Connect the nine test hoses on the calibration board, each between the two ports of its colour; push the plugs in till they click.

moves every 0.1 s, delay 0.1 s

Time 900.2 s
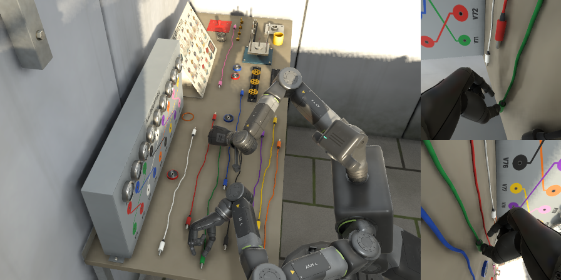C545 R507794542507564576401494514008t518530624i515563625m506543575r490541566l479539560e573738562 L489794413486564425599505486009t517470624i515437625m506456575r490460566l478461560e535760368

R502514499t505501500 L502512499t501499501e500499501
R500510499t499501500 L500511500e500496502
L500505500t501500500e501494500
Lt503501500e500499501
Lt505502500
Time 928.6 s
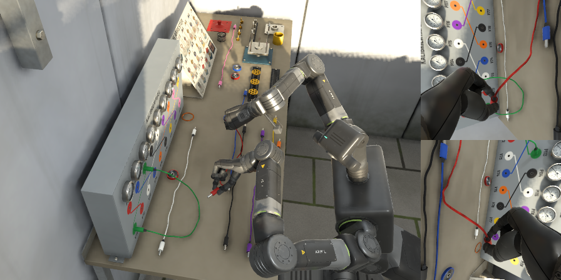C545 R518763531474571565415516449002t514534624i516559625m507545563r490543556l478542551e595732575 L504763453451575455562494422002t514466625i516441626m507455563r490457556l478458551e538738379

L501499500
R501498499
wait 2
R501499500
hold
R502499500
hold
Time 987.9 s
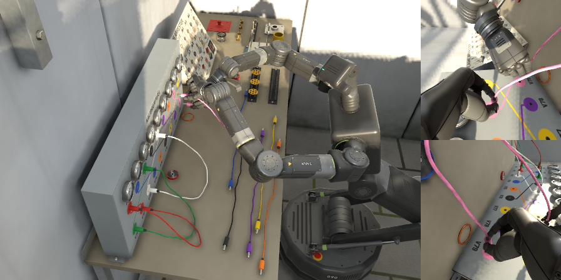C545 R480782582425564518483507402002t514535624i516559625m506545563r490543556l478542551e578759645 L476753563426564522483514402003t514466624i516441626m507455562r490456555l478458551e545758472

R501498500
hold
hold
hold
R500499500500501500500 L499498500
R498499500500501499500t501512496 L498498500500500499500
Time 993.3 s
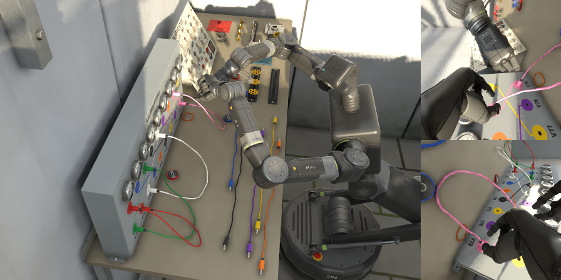C545 R493771584428566523476507403007t516532624i516564625m506544568r490541561l479540555e585752651 L489749557426565518488513402008t517469624i516437625m507456567r490459558l478458553e548756463

R524491502499520495500r500500502l501499503 L529503479497482493500m499500502l500501502
R524491502500521496500t499499500m500500502r500500502l500500502e504477492 L522507470496481494500t499500500m500500502l500500502
R525492503501521496500m500500502r500500502 L517511463496480495500m500500502r500500502
R525492503502521497500r500500502l500500502 L512513458496480496500m500500502
R525491503502521497500r500500502 L511514456495481496500m500500502
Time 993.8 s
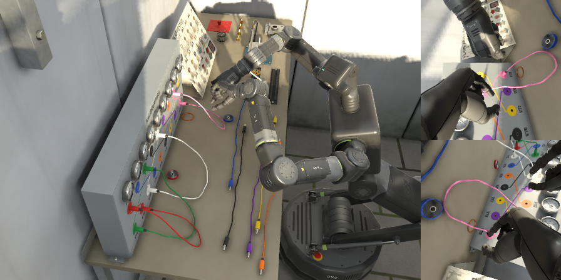C545 R505768586444571543447509416008t515530624i516564625m506543573r490541564l479539558e588742649 L502752544431572492519507402009t515470624i515436625m506457570r490460565l478460558e553749455

R525491503502521498500 L511514456495481496500m500500502l500501501
R525492504501521497500r500499501 L510514456495481496500m500500502
R525492504501520497500 L510513458495481496500m500500502e510498484
R522492504501519498500 L509512461496483496500e509498485
R518493503502514498500 L507509470497486497500l501500500e507499489
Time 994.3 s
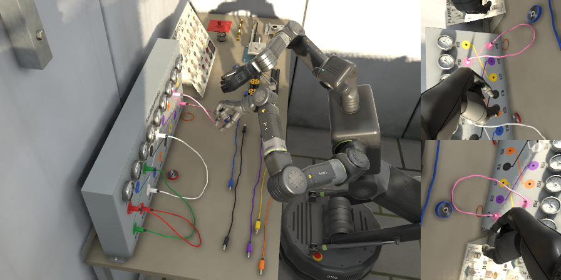C545 R518764589465572561422514439008t515530624i516564625m506543574r490540566l479539560e589733644 L507760522443575466549498413009t515470624i515436625m506457573r490460566l478461560e558749445

R512497502501510498500 L505506480498491498500e506500493
R506498501501505499500 L502503491498495499500e501500498
hold
R502498501
hold
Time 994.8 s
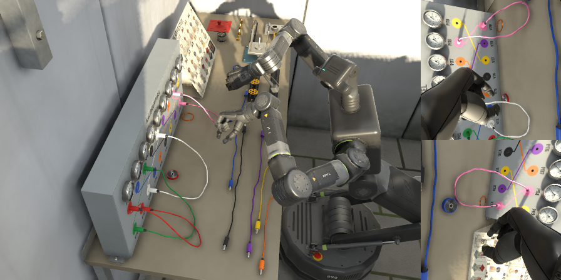C545 R523763590476571567414516452008t515530624i516564625m506543574r490540566l479539560e589729640 L509763512451575456561494421009t515470624i515436625m507457574r490460566l479461560e561749442

L502499500
hold
hold
R500500501
hold
hold
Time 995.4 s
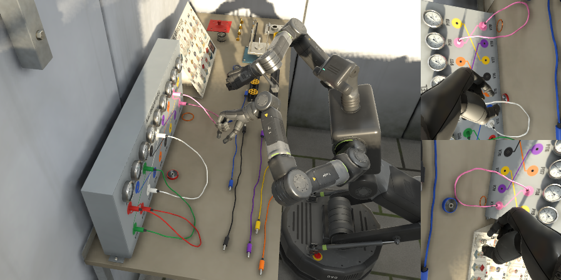C545 R523763590476571567414517452008t515530624i516564625m506543574r490540566l479539560e589729640 L509763512451575456561494421009t515470624i515436625m507457574r490460566l479461560e561749442

hold
B499501500
B493505500
B482514500
B470524500
B460532500
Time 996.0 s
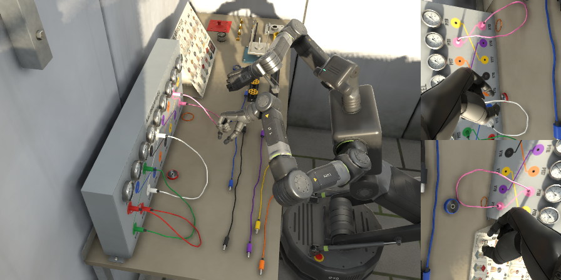C545 R525764588477571566414517452008t515530624i516564625m506543574r490540566l479539560e592729638 L511763510451575455561493421009t515470624i515436625m507457574r490460566l479461560e564749439

B454536500
B454536500
B460531500
B470524500
B482514500
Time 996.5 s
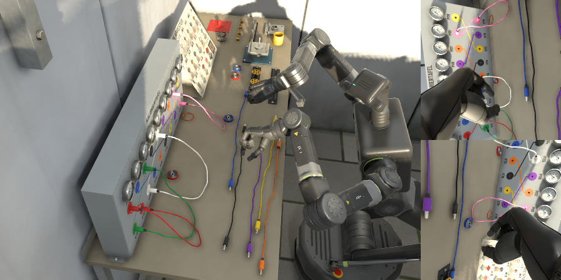C545 R545762566476570567414516452008t515530624i516564625m506543574r490540566l479539560e610729617 L532762487450575456561494421009t515470624i515436625m507457574r490460566l479461560e582748418

hold
hold
hold
hold
hold
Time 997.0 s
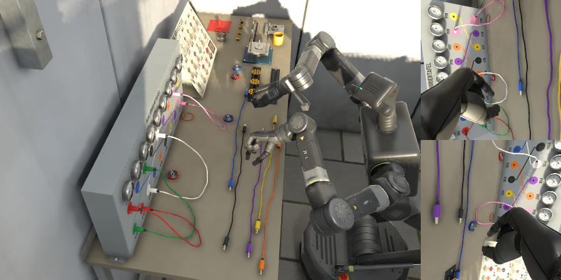C545 R548764563477571566414517452008t515530624i516564625m506543574r490540566l479539560e614730613 L534763485451575455561493421009t515470624i515436625m507457574r490460566l479461560e586749414

R504497498
hold
hold
hold
hold
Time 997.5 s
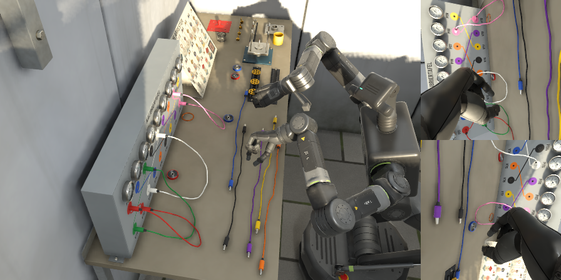C545 R549763562476571567414517452008t515530624i516564625m506543574r490540566l479539560e614729613 L535763484451575456561494421009t515470624i515436625m507457574r490460566l479461560e586749414

hold
R504501501500503501500 L502501496500498501500
R506505502501506502500 L502505490499495502500
R510511504501510504500 L503511480499490503500
R514514505502514505500 L504515472499486504500
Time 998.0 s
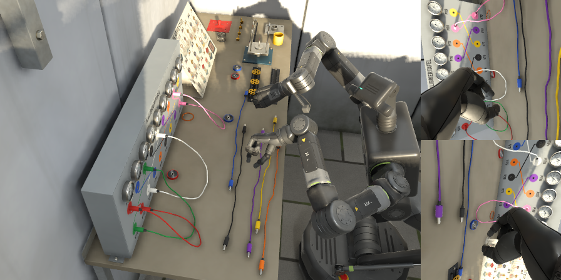C545 R550764563479570568411516456008t515530624i516564625m506543574r490540566l479539560e614729612 L535764482451574453565494424009t515470624i515436625m507457574r490460566l479461560e587749413

R517518506502518506500 L505518466499483504500
R518519506502520506500e494496488 L505519463498482504500
R518520507502520506500e498489485 L504520462498481505500
R518519507502520506500e502481480 L504519463497481505500
R519519508502520507500e501483479 L505520464497481505500
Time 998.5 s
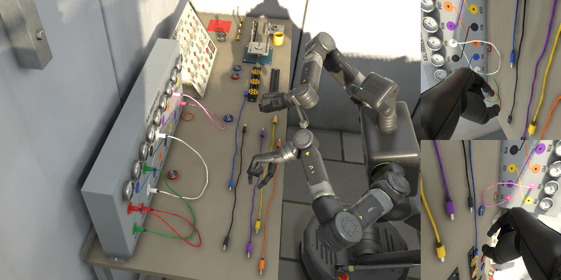C545 R558774566493566575401507485008t515530624i516564625m506543574r490540566l479539560e612727608 L537774464462569439584499445009t515470624i515436625m507457574r490460566l479461560e591754406

R519519508502520507500e500485477 L505519464498482505500
R518519508502519506500e498488476 L504519465498483505500
R516517507502518505500e499487476 L504517467498484504500
R512513505501514504500e499491481 L504513475498487503500
R509509504500509503500e499494486 L503508483499491502500
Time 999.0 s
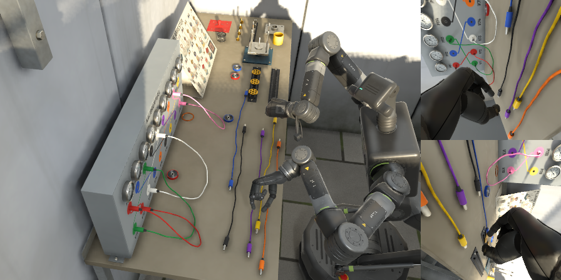C545 R567783569511564576401497516008t515530624i516564625m506543574r490540566l479539560e613720597 L539783446476565428596504472009t515470624i515436625m507457574r490460566l479461560e595759400

R505504503500505502500e500497493 L501503493
L501500498500498501500
hold
hold
hold
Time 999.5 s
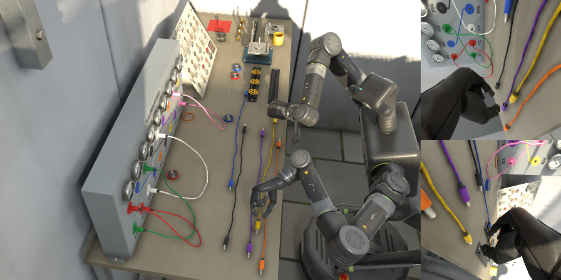C545 R568785570514564576403495523008t515530624i516564625m506543574r490540566l479539560e613718593 L539785443479564426597506478009t515470624i515436625m507457574r490460566l479461560e596761399

hold
L501498501
L501498502
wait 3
R501505501 L501504501
R502511501 L501510501
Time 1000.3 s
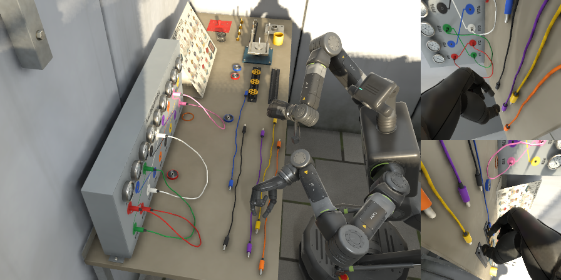C545 R568785570514564576403495523008t515530624i516564625m506543574r490540566l479539560e613718593 L539785443479564426597506478009t515470624i515436625m507457574r490460566l479461560e596761399

R501520501 L501519500499500499500
R501524501 L501524500e500508498
R501525501 L501524500e500507499
R501521500 L501520501e500505499
R501513500 L501512501
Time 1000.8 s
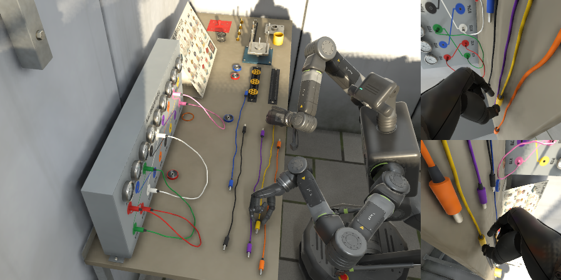C545 R568795570514564576403495523008t515530624i516564625m506543574r490540566l479539560e608722592 L539795443480564426597505477009t515470624i515436625m507457574r490460566l479461560e596764398

R501507501499500500500 L501506501
L501502501
hold
Rt503499501
Lt502501501
Lt502500501
Rt502504500i500495500 L501499500t503494499i501507498m500500499r500500498l500500499
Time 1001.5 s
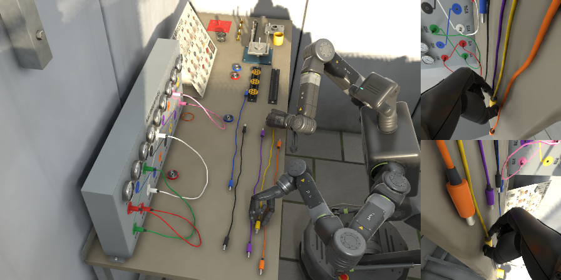C545 R568798570514564575403495523008t513530624i515564625m506543574r490540566l479539560e607724591 L539798443480564426597505477008t513470624i515436625m507457574r490460566l479461560e595765399

R501499501t502505500 L501498500t503487496i502513496m500500497r500500497l500500497
Ri500494500 Lt503485495i502515495
Rt502505500i501493500 Lm500500497r500500497l501500497
Rt502502499i501495498 Lt502493498i501506498m500500497r500500497l501499497
Rt503508497i502490496m500500498r500501498l500501498 Lt502497500i500502500m500500497
